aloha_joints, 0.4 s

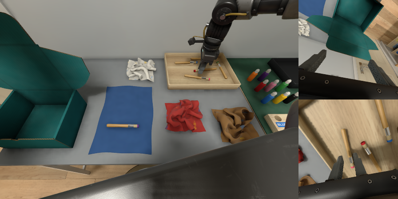R joints 116 44 -127 95 -70 16 74, 540 -397 72, 0 0 -100, 89 -45 0, 26. L joints 168 25 -129 100 -79 41 149, 471 286 466, 40 13 -91, -3 99 13, 110. Torso joints 628. Base. Head -14 55. Camera 120 -18 513, 56 -14 -82, -24 -97 0
[2.924, 0.434, -2.254, 1.753, -1.379, 0.714, 2.598, 1.00, 2.020, 0.771, -2.218, 1.653, -1.229, 0.288, 1.298, 0.24, 0.628, 0.000, 0.000, 0.000, -0.243, 0.961]

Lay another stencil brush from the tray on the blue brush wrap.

[2.925, 0.434, -2.253, 1.754, -1.379, 0.714, 2.599, 1.00, 1.998, 0.773, -2.216, 1.654, -1.214, 0.268, 1.302, 0.24, 0.628, 0.000, 0.000, 0.001, -0.243, 0.961]
